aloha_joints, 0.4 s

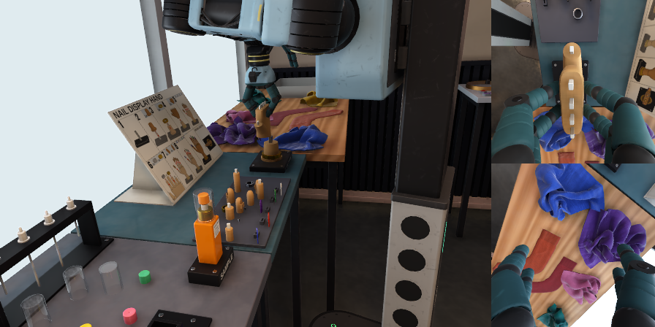R joints 95 74 -84 96 93 -101 -25, 463 -402 1117, 0 0 -100, 67 74 0, 112, tips 19 -66 131, 19 66 131, -19 66 131, -19 -66 131. L joints 99 5 -101 101 -82 78 109, 349 -66 1026, -1 1 -100, 97 25 -1, 22, tips 19 18 130, 19 -21 131, -19 -20 131, -19 19 131. Torso joints 780. Base. Camera -177 860 1275, 51 -78 -36, -85 -52 -7
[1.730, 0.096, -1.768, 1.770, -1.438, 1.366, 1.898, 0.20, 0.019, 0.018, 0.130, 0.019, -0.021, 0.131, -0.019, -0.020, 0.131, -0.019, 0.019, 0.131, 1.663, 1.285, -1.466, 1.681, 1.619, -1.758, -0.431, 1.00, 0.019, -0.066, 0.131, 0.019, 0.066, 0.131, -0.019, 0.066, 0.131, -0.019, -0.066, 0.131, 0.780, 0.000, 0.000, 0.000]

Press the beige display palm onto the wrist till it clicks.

[1.689, -0.077, -1.765, 1.568, -1.441, 1.361, 1.872, 0.06, 0.019, -0.012, 0.113, 0.019, 0.024, 0.099, -0.019, 0.026, 0.098, -0.019, -0.026, 0.099, 1.663, 1.285, -1.465, 1.683, 1.619, -1.758, -0.428, 1.00, 0.019, -0.066, 0.131, 0.019, 0.066, 0.131, -0.019, 0.066, 0.131, -0.019, -0.066, 0.131, 0.781, 0.000, 0.000, 0.000]
